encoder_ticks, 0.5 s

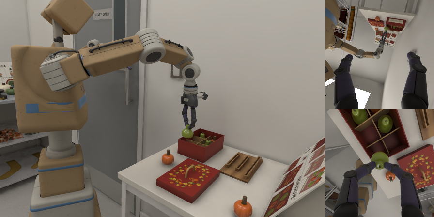R joints 114 12 -129 58 -67 36 -129, 529 -246 145, 7 5 -100, -6 -100 -5, 16, tips 0 -16 146, 0 16 146. L joints 32 83 5 118 -55 50 8, 334 265 366, 23 -91 -35, 91 33 -26, 126, tips 0 75 146, 0 -74 147. Torso joints 497. Base. Camera 45 -1024 450, 40 88 -25, 91 -40 5
3350,2190,577,2713,1290,2454,576,16,0,-16,146,0,16,146,2417,2987,2104,3394,1426,2612,2138,126,0,75,146,0,-74,147,497,0,0,2048

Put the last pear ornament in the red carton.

3325,2131,530,2601,1306,2517,539,1,0,-9,143,0,4,142,2417,2986,2105,3395,1426,2612,2139,126,0,75,146,0,-74,147,497,0,0,2048
